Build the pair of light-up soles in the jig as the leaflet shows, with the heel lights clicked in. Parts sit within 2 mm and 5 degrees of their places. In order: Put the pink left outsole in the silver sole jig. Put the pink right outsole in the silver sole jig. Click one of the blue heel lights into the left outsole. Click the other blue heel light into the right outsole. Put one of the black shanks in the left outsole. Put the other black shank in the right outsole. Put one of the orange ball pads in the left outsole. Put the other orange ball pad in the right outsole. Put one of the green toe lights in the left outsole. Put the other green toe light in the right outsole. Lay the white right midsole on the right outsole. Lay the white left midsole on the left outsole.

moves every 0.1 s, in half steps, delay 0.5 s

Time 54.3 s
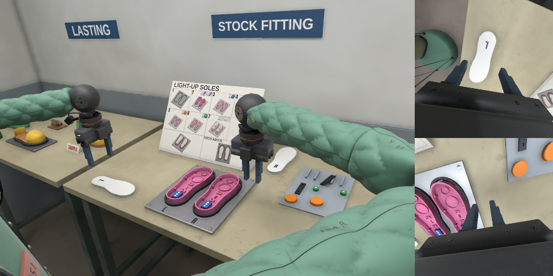C524 R528624441499600500584500445027e575563323 L401618476500600500550500587071e277573455

R536526507
R518512501
R507502498
R501498498502502501500
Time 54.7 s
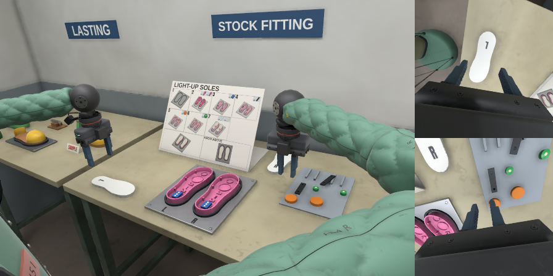C524 R554627447500600500583500444027e575565322 L401618476500600500550500587071e277573455

hold
hold
R499498497
hold
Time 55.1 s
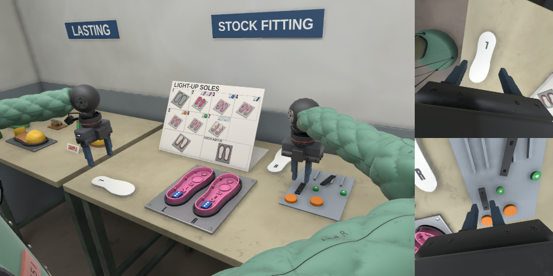C524 R563634449500600500583500444027e575568323 L401618476500600500550500587071e277573455

hold
hold
hold
hold
hold
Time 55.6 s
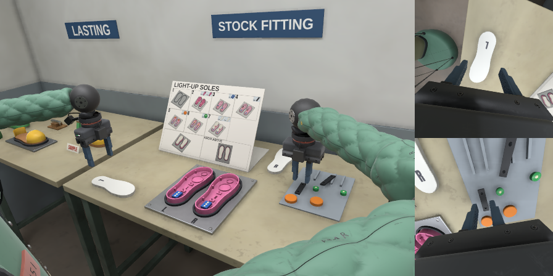C524 R563634449500600500583501444027e575568323 L401618476500600500550500587071e277573455

hold
hold
R499514497
R499528497
R499536496498498499500
R499528496
R499516497
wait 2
R499498496503500499485
